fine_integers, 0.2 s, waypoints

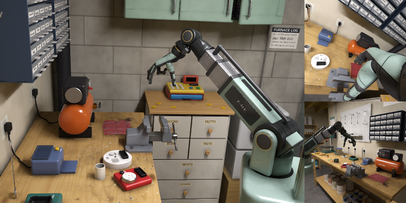R 526 -209 338, 0 0 -100, 100 -1 0, 93, tips 15 -8 124, 24 98 126, 6 102 125, -10 40 67. Camera 228 1160 738, 23 -92 -33, -97 -26 5
52599,-20925,33789,22333,22091,-2,9318,1515,-817,12400,2356,9769,12570,607,10234,12531,-1009,3976,6656

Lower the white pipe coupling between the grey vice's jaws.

54446,-17378,31157,23180,21195,5,7722,1515,183,12400,2357,9269,12570,607,9234,12531,-1006,3978,6641
